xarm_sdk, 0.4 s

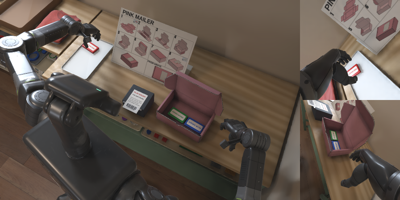R 500 -241 877, 0 0 -100, 59 81 0, 83, tips 15 -2 124, 21 95 125, 4 96 125, -12 97 122, -28 97 106. L 490 604 856, 0 14 -99, -100 -2 0, 57, tips 15 -11 124, 21 -83 125, 4 -83 125, -12 -83 122, -27 -86 109. Base. Camera -81 -317 1924, 40 35 -84, 67 -74 1
right.set_servo_cartesian([500.5, -240.8, 876.9, 180.0, 0.2, 143.9])
right.set_gripper_position(732)
right.move_thumb(15.2, -2.1, 124.0)
right.move_index(20.6, 95.3, 125.1)
right.move_middle(4.0, 95.8, 125.1)
right.move_ring(-12.4, 96.6, 121.9)
right.move_little(-27.5, 96.8, 106.2)
left.set_servo_cartesian([489.9, 604.5, 856.4, -179.8, 7.9, -88.6])
left.set_gripper_position(507)
left.move_thumb(15.2, -10.6, 124.4)
left.move_index(21.4, -83.0, 125.3)
left.move_middle(3.9, -82.7, 124.9)
left.move_ring(-12.4, -83.1, 121.8)
left.move_little(-27.2, -85.5, 109.3)
base.move(0.0, 0.0, 0.0)

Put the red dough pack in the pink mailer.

right.set_servo_cartesian([501.0, -240.7, 876.6, 179.9, 0.1, 143.9])
right.set_gripper_position(729)
right.move_thumb(15.4, -1.9, 124.1)
right.move_index(20.6, 94.8, 125.5)
right.move_middle(4.0, 95.2, 125.1)
right.move_ring(-12.3, 95.9, 121.9)
right.move_little(-27.8, 96.2, 106.4)
left.set_servo_cartesian([510.4, 671.7, 852.0, -179.8, 8.1, -85.9])
left.set_gripper_position(510)
left.move_thumb(15.2, -10.4, 124.4)
left.move_index(21.4, -82.9, 125.3)
left.move_middle(3.9, -82.7, 124.8)
left.move_little(-27.1, -84.8, 109.2)
base.move(0.0, -0.1, 0.0)
